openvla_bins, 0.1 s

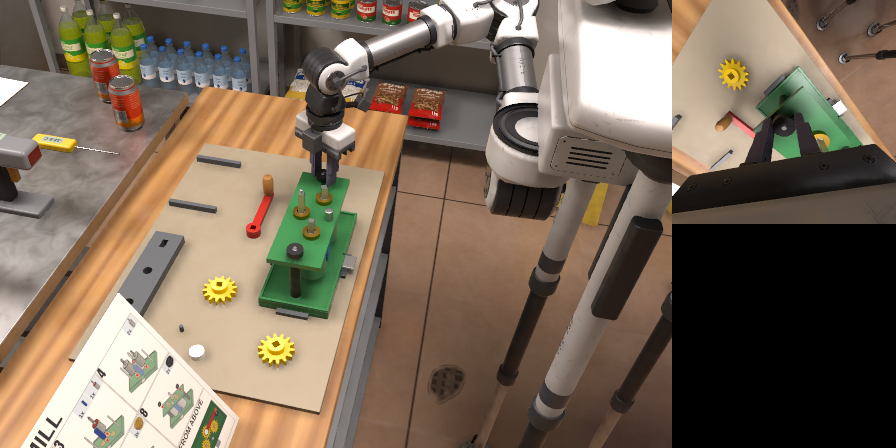R -24 -98 1263, -3 73 68, 74 48 -48, 29. Base. Camera 938, 3 -73 -68

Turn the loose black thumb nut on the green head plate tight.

128 128 128 128 119 120 90 128 128 128
